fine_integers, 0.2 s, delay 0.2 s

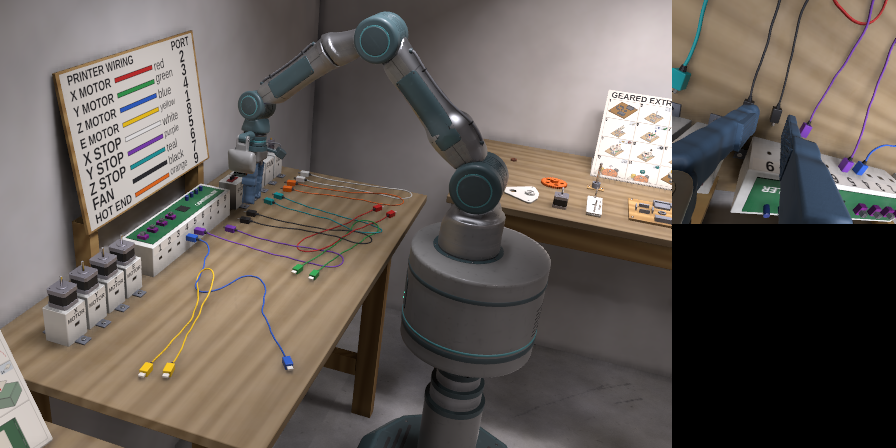R 616 30 912, -1 17 -99, -12 98 17, 32. Base. Camera -139 1629 1701, 27 -86 -43, -94 -34 7
61604,3008,91245,1827,-31242,-2637,3196,0,0,0

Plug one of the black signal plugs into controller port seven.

61606,3755,88121,1820,-31239,-2632,2396,24,-1,-2
